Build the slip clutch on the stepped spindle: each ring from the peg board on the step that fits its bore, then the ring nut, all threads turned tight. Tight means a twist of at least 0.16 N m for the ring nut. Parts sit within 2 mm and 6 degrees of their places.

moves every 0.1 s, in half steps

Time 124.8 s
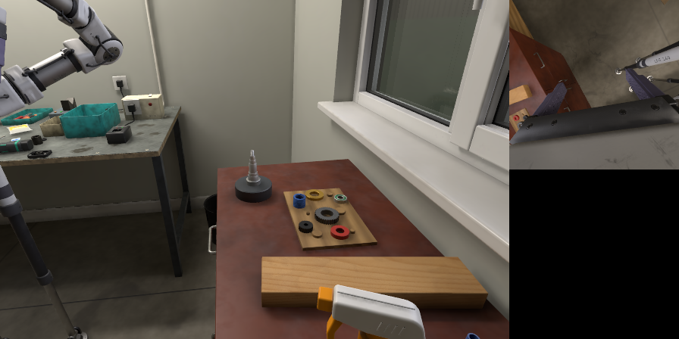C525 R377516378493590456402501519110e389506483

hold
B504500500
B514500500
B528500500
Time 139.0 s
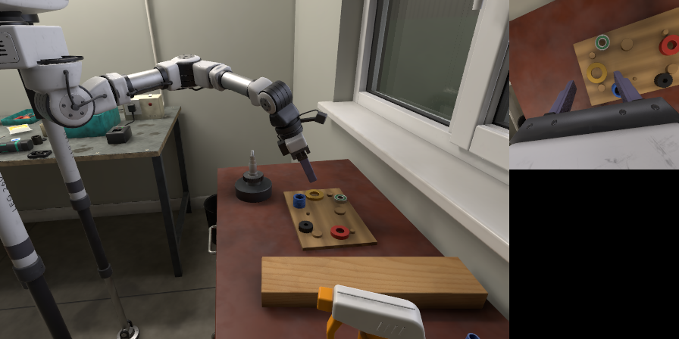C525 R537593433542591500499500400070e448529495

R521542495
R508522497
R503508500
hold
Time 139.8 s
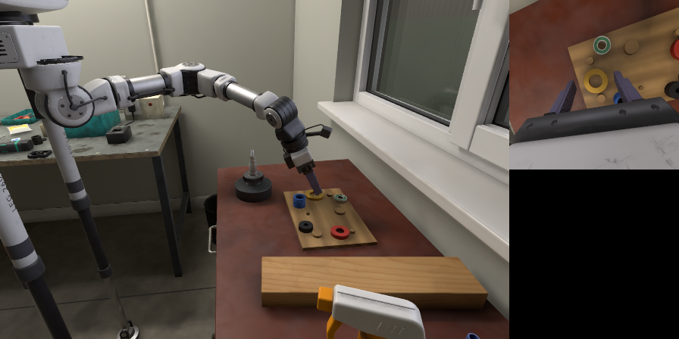C525 R540602432543590499499500400070e450534493

R501532501
R500528500
R500522500500500500460
R500512500500500500460
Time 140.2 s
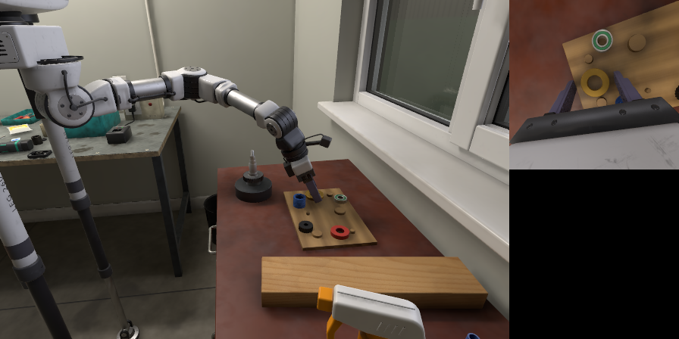C525 R540608432543590499499500400070e450537493

R500504500500500500460
hold
R500500500500500500460
R500500503500500500460
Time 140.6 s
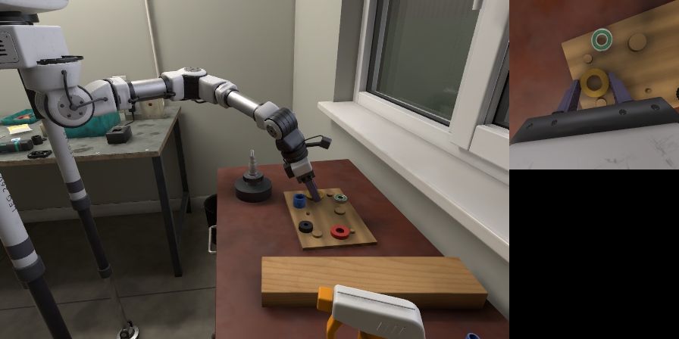C525 R540608432543590500498500400052e450537493

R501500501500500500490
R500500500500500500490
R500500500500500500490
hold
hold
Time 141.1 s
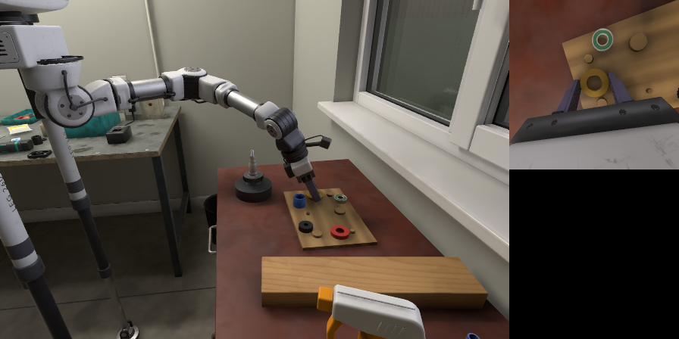C525 R540608432543590500498500400051e450537493

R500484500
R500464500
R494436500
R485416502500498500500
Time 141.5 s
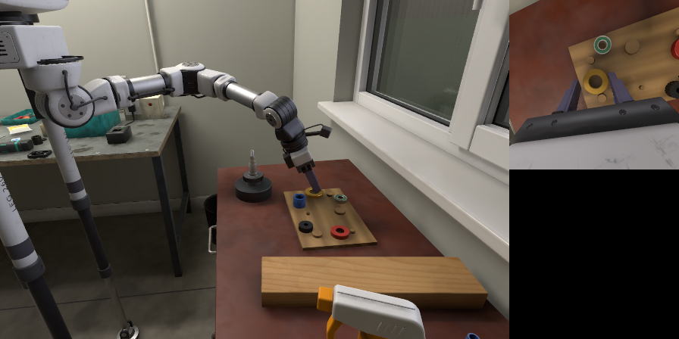C525 R539598432543590500499500400052e449533494

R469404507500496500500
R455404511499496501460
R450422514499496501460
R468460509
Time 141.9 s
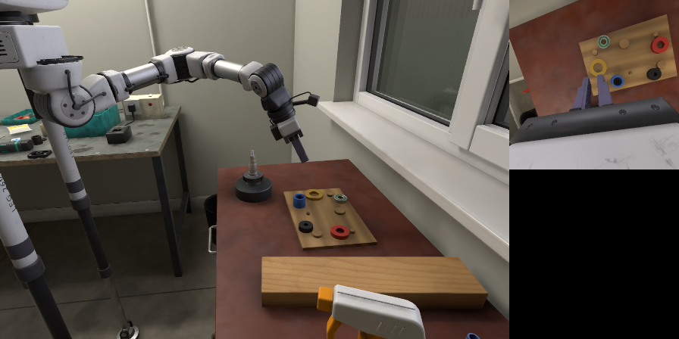C525 R530580435543590501502500400006e443523499

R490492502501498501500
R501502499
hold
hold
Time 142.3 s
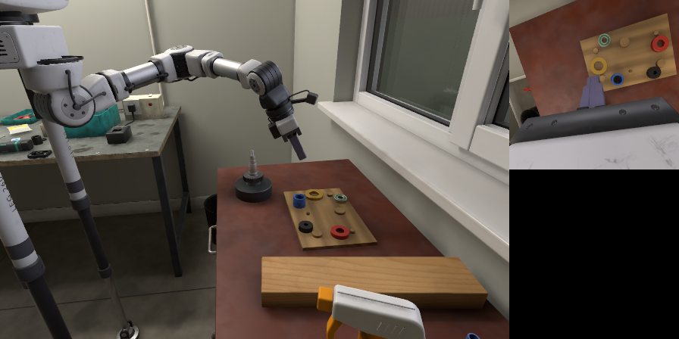C525 R530580435543590501502500400000e442521499

R507512498500500500540
R518526495500502500540
R526542492500502500540
R531554493500502500540
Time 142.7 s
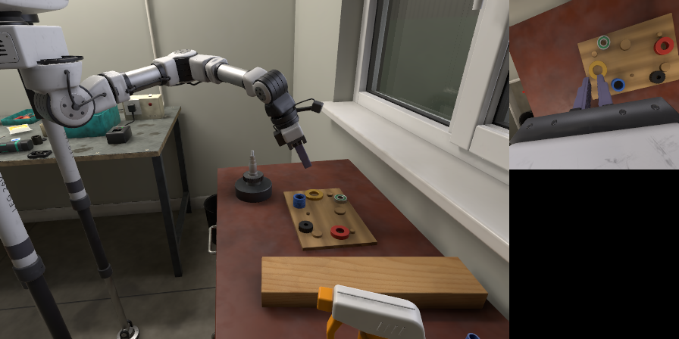C525 R534587434542591501501500400020e445524497

R532560491500504500540
R528558493500504500540
R518548495499502499528
R510534498
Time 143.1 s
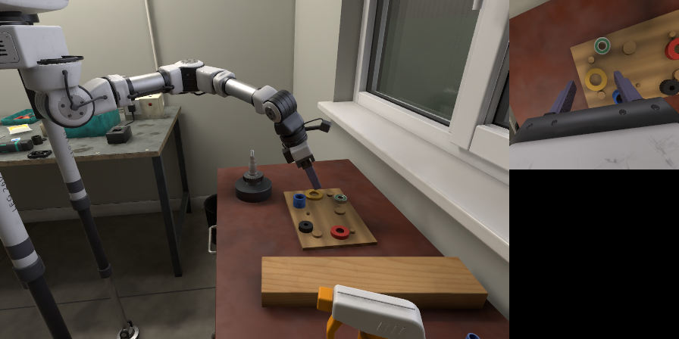C525 R539598432542591499499500400070e449531494

R504516498
hold
hold
hold
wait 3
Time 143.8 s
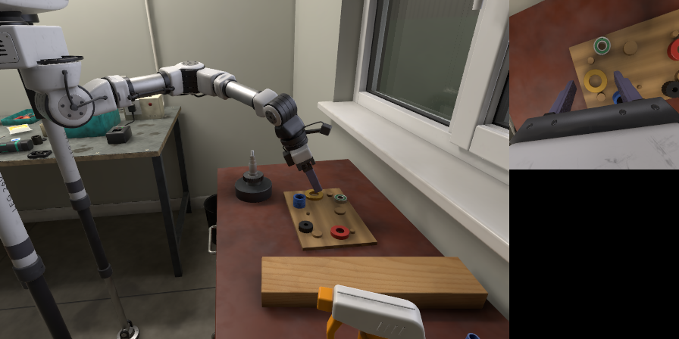C525 R540599432543590499499500400070e449533494

R500512500
R500524503
R500532503
R500532503
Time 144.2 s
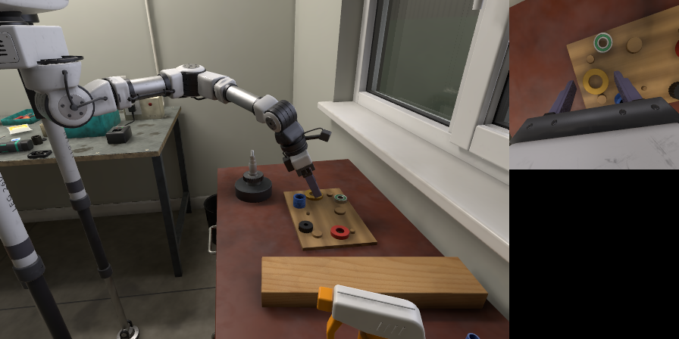C525 R540604433543590499499500400070e449535494

R500528500
R499522499500500500460
R499512499500502500460
R500504500500502500460
